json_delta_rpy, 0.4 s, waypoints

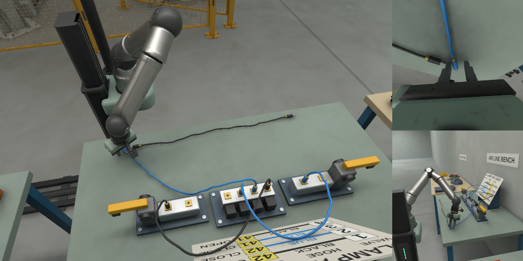R -15 -364 23, -19 27 -94, -82 -58 0, 31. Base. Camera 201 -990 821, 9 64 -76, 98 -18 -3

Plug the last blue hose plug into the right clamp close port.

{"arm": {"position": {"x": -1.3, "y": -1.3, "z": -6.4}, "rotation": {"roll": 0.0, "pitch": 0.0, "yaw": 0.1}}, "base": {"forward": -0.2, "left": 0.0, "turn_left": 0.0}}
